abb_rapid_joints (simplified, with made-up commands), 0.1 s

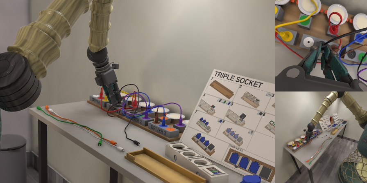R joints 132 8 18 97 -67 -37 94, 861 -191 915, 33 -24 -91, -57 -82 1, 12. Torso joints 601. Camera -924 -935 1422, 91 33 -24, 35 -94 4
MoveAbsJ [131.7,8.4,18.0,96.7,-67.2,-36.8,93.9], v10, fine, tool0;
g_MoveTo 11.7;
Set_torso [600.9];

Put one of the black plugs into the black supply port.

MoveAbsJ [131.5,8.3,17.9,96.6,-67.2,-36.5,94.0], v20, fine, tool0;
g_MoveTo 0.0;
